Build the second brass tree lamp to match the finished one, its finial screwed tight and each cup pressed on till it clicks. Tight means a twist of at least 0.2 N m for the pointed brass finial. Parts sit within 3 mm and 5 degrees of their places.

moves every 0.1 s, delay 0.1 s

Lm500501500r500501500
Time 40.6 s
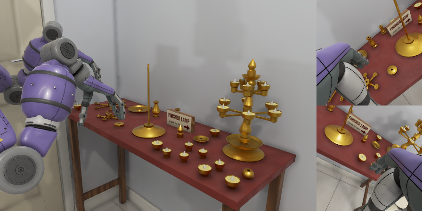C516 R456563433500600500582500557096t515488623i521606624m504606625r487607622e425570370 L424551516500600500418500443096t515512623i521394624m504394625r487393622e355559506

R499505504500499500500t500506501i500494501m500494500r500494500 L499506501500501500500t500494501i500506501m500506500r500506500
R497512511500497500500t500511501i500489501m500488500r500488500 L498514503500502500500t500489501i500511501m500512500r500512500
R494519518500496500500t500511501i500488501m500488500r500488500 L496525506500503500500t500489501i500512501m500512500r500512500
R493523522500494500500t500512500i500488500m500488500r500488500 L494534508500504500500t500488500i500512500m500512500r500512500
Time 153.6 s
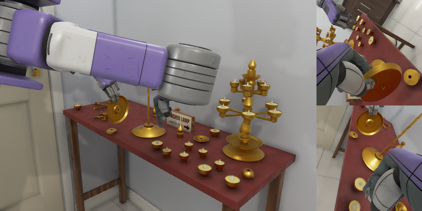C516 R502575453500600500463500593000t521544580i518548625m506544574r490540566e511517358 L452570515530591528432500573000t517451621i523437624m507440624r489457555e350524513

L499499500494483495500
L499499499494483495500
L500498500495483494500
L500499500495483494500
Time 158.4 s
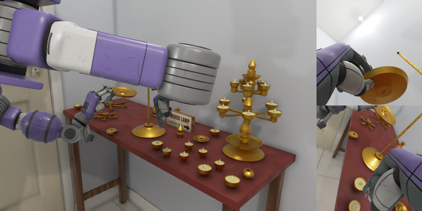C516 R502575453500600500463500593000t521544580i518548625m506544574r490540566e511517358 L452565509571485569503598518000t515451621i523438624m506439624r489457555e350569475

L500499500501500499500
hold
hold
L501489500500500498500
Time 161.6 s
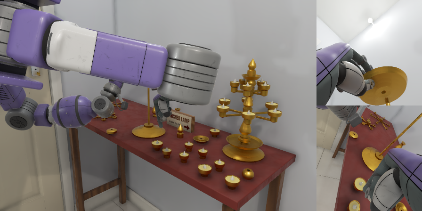C516 R502575453500600500463500593000t521544580i518548625m506544574r490540566e511517358 L480530502567477571519597513000t515451622i524438624m504439624r489457555e377573472

L500505499501500502500
L500505499501500502500
hold
hold
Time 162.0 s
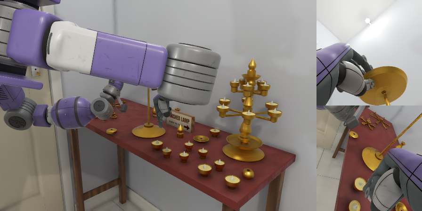C516 R502575453500600500463500593000t521544580i518548625m506544574r490540566e511517358 L480533501568479570516598514000t515451622i524438624m504439624r489457555e376573472

hold
hold
L500500501
L500504501
L500507500
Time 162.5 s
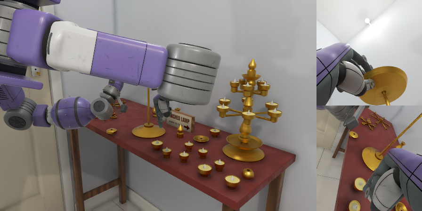C516 R502575453500600500463500593000t521544580i518548625m506544574r490540566e511517358 L480533502568479570516598514000t515451622i524438624m504439624r489457555e376573472

L500508500
L500507500
L500508500
L500508500
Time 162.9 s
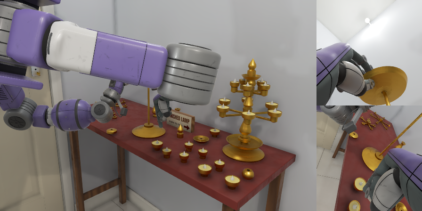C516 R502575453500600500463500593000t521544580i518548625m506544574r490540566e511517358 L480536502568479570516598514000t515451622i524438624m504439624r489457555e376573472

L500508500
L500507500
hold
hold
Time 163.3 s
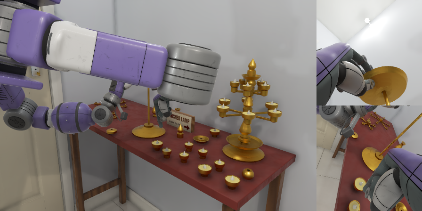C516 R502575453500600500463500593000t521544580i518548625m506544574r490540566e511517358 L480540502568478570516598514000t516451622i524438624m504439624r489457555e376573472

hold
L500510500
L500521500
L500526499
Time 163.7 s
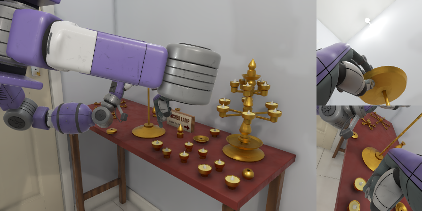C516 R502575453500600500463500593000t521544580i518548625m506544574r490540566e511517358 L480542502568478570516598514000t516451621i524438624m504439624r489457555e377573472

L500527500
L500529500
L500530500
L500528500i498511496
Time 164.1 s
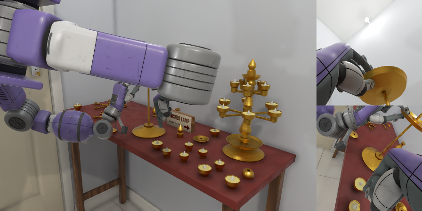C516 R502575453500600500463500593000t521544580i518548625m506544574r490540566e511517358 L480554502568478570516598514000t516452622i524438624m504439624r489457555e378573471

L501528500
L500528500
L500527500
L500524500
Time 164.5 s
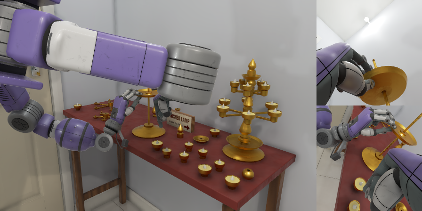C516 R502575453500600500463500593000t521544580i518548625m506544574r490540566e511517358 L480567502568478570517598514000t516451622i524438624m504439624r489457555e383574468

L500518500
L500509500
hold
hold
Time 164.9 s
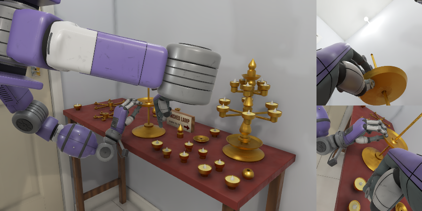C516 R502575453500600500463500593000t521544580i518548625m506544574r490540566e511517358 L480575502568478570516598514000t516452622i524438624m504439624r489457555e387573466

L502500498499500500500t504482491i498509497m501512494
L504500496499500501500t501494497i499503499m500504498
L504499497498500503500t500501500i500499500m500499500
L502498499495500505500t500501500e488504496
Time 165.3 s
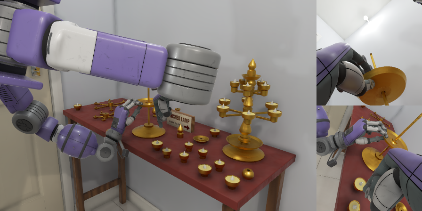C516 R502575453500600500463500593000t521544580i518548625m506544574r490540566e511517358 L481576501568480571516598513000t515452622i523438624m505439624r489457555e388574466

L501498501492500508500t501501500i500499500m500498500
L500499501489500511500t501501499i500498500m499497500
L499500500487500513500t501507500i500494500m500494500r500501502
L498502499487500514500t500518501i500492501m501493501r500501505
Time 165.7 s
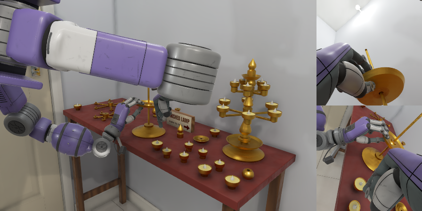C516 R502575453500600500463500593000t521544580i518548625m506544574r490540566e511517358 L482576501569496572504600502004t515456622i523436624m505437624r489457555e380575464

L499504499487500513500t500521502m502496501r501503506
L500507501487500513500t500519501i500498501m501499501r501502507
L501510502487500513500t500512500i500501500r500501505
L502513502487500513500i500503500r500500504
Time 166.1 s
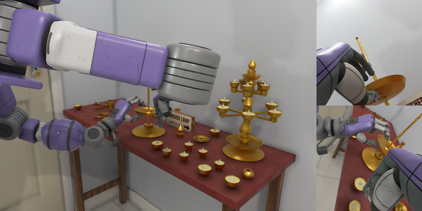C516 R502575453500600500463500593000t521544580i518548625m506544574r490540566e511517358 L481579501567525570484597481034t515478624i524428625m506431625r490460562e371577460

L502516502488500513500t500501500i500503500e497503489
L502517502489500511500t500496500m501500500e499501496
L501517502491500508500t500494500
L501515501495500505500t500492500e501499505
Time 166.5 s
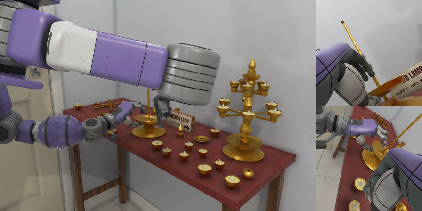C516 R502575453500600500463500593000t521544580i518548625m506544574r490540566e511517358 L482586502560549563467587464038t515485624i523431625m506432625r490460566e370578456

L500514500497500503500t500492500
L500510501t500492500
L500507500t500493500
L500505500t500495500
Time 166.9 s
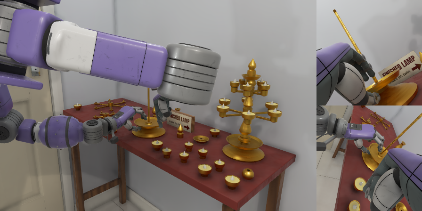C516 R502575453500600500463500593000t521544580i518548625m506544574r490540566e511517358 L482592502558555561462584460030t515477624i523432625m507432625r490460566e370578457

L500504499t500499500
Lt500501500
Lt500502500
hold
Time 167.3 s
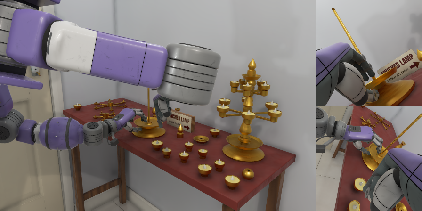C516 R502575453500600500463500593000t521544580i518548625m506544574r490540566e511517358 L482594502558555561462584460027t515474624i523432625m507432625r490460566e370578457

hold
L498501498
L496502496
L493501494
L491500491
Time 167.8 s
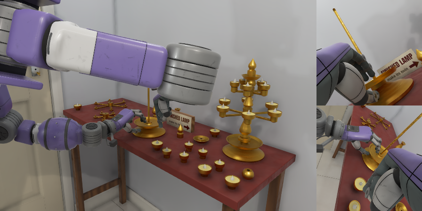C516 R502575453500600500463500593000t521544580i518548625m506544574r490540566e511517358 L481594500558555561462583460028t515475624i523432625m507432625r490460566e369578456

L488498487
L486496485
L485492484
L485490484
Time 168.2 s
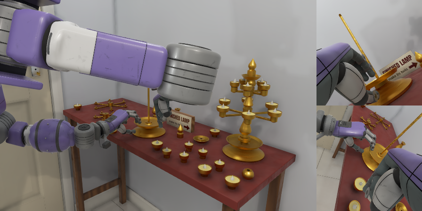C516 R502575453500600500463500593000t521544580i518548625m506544574r490540566e511517358 L475593495558555560462583460028t515475624i523432625m507432625r490460566e364579453

L489489489498500503500
L494489494495500506500
L495486495491500510500e497500495
L493484495488500512500e499500501
